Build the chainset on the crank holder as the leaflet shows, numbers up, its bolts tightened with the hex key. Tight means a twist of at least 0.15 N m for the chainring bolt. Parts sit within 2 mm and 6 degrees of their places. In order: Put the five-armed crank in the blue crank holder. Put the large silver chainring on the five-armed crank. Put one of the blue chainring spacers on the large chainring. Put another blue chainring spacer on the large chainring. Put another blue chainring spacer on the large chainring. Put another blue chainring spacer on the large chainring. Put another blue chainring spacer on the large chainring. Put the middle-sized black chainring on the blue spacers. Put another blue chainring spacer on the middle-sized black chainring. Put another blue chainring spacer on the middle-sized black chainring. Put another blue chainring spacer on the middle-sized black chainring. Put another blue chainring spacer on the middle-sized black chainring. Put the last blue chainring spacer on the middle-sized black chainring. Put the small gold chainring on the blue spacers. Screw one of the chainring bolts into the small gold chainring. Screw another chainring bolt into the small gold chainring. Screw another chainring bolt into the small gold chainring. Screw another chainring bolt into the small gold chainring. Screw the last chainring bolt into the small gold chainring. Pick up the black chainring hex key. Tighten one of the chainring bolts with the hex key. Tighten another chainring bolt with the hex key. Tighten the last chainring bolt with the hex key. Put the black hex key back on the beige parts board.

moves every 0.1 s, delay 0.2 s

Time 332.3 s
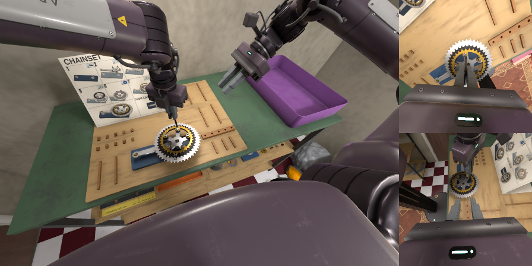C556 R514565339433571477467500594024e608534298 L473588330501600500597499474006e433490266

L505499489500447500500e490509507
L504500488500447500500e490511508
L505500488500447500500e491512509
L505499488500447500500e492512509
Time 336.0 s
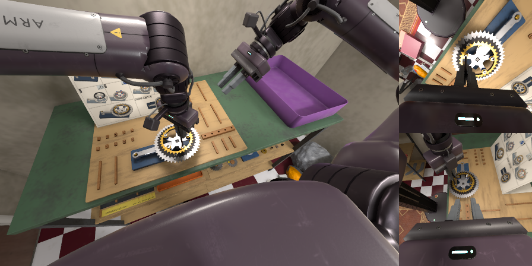C556 R514565339433571477467500594024e608534298 L482592313500600500421500561006e420502275

L499500498500515500500
L499500498500515500500e503495497
L499500497500516500500
L500500497500516500500
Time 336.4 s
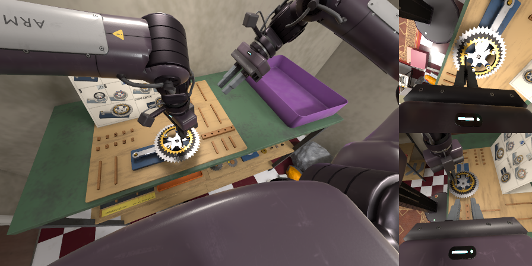C556 R514565339433571477467500594024e608534298 L482592313500600500441500581006e421500273

L500500497500515501500
L499500497500515501500
L499500497500516500500
L499499497500516500500
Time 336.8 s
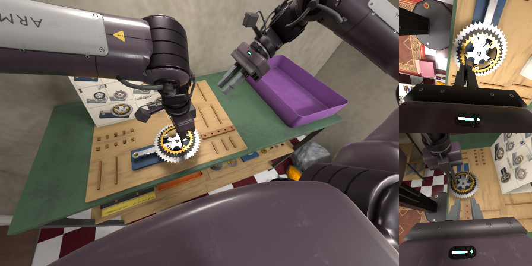C556 R514565339433571477467500594024e608534298 L483592313500600500459500591006e422499273

L499499497500515500500
L499500498500514500500e506495498
L499500498500509500500
hold
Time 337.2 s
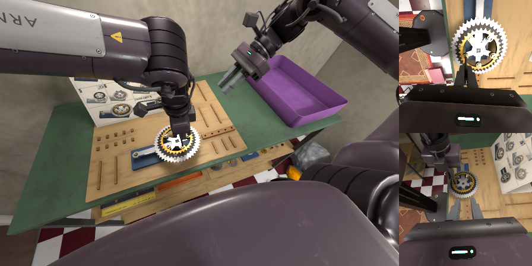C556 R514565339433571477467500594024e608534298 L483592312501600500482500598006e422498272

hold
hold
hold
L499502498
hold
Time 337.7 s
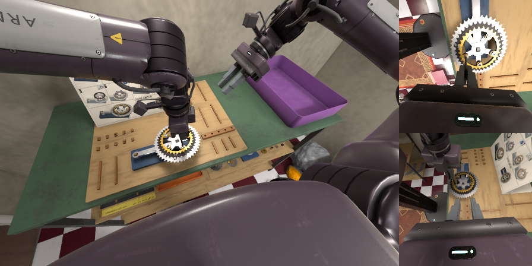C556 R514565339433571477467500594024e608534298 L483592312501600500488500599006e422497271

hold
L499500499
hold
hold
